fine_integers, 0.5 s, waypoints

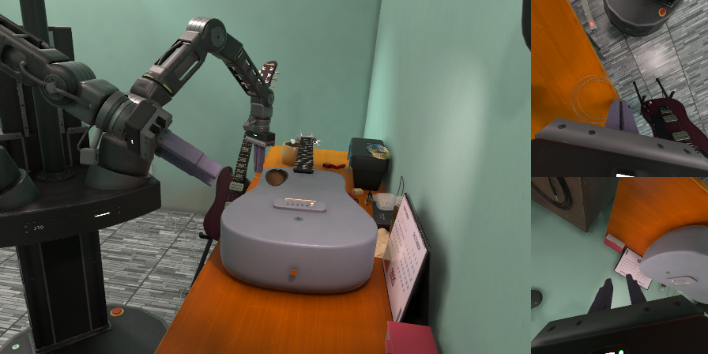R 570 141 1035, 59 64 -49, -76 25 -60, 30. L -54 679 762, 1 -2 -100, -100 -9 0, 4. Camera 1132 -165 1265, -75 56 -34, 58 81 4
56995,14062,103465,-14806,14644,412,2967,-5379,67910,76229,23101,-21094,296,395

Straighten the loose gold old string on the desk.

57017,13982,103464,-14805,14648,410,2967,-6587,68949,75962,20068,-24078,127,702
